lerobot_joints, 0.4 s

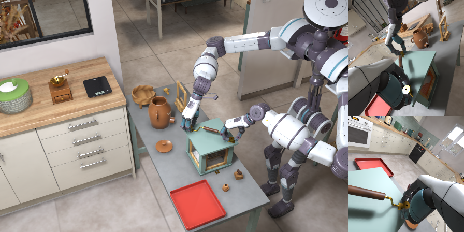R joints 77 41 -75 100 53 -62 36, 736 -81 223, 0 -1 -100, 90 43 -1, 18, tips 22 39 153, 34 78 154, 9 78 154. L joints 65 52 -68 126 48 -67 37, 563 92 226, 1 2 -100, -82 57 0, 27, tips 22 -35 153, 34 -83 155, 8 -81 153. Torso joints 558. Base. Camera 1320 1166 1514, -27 -70 -66, -93 37 -1
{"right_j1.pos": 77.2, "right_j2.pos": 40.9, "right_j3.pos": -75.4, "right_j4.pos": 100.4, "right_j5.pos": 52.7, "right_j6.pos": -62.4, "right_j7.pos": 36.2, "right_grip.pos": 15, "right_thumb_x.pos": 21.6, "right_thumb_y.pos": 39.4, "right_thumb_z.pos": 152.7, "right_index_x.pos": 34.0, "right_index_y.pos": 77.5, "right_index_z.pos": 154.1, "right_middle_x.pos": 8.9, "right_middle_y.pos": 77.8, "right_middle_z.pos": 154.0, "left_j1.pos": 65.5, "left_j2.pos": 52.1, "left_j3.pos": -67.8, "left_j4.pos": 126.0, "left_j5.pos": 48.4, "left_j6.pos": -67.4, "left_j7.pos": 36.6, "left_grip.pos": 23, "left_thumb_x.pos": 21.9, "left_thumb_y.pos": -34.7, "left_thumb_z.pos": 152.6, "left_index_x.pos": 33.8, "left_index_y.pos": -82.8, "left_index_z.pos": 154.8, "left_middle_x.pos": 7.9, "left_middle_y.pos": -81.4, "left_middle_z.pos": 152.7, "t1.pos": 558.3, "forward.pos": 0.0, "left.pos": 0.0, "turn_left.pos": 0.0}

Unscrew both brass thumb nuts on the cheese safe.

{"right_j1.pos": 85.4, "right_j2.pos": 41.8, "right_j3.pos": -85.4, "right_j4.pos": 91.5, "right_j5.pos": 86.3, "right_j6.pos": -49.5, "right_j7.pos": -10.7, "right_grip.pos": 2, "right_thumb_x.pos": 23.6, "right_thumb_y.pos": 60.4, "right_thumb_z.pos": 145.6, "right_index_x.pos": 32.0, "right_index_y.pos": 67.5, "right_index_z.pos": 151.1, "right_middle_x.pos": 7.9, "right_middle_y.pos": 67.8, "right_middle_z.pos": 150.0, "left_j1.pos": 74.4, "left_j2.pos": 53.8, "left_j3.pos": -76.0, "left_j4.pos": 117.5, "left_j5.pos": 77.8, "left_j6.pos": -54.6, "left_j7.pos": -6.0, "left_grip.pos": 29, "left_thumb_x.pos": 21.9, "left_thumb_y.pos": -30.7, "left_thumb_z.pos": 153.6, "left_index_x.pos": 34.2, "left_index_y.pos": -86.0, "left_index_z.pos": 154.8, "left_middle_x.pos": 8.9, "left_middle_y.pos": -85.4, "left_middle_z.pos": 154.7, "t1.pos": 559.0, "forward.pos": -0.1, "left.pos": -0.1, "turn_left.pos": 0.0}
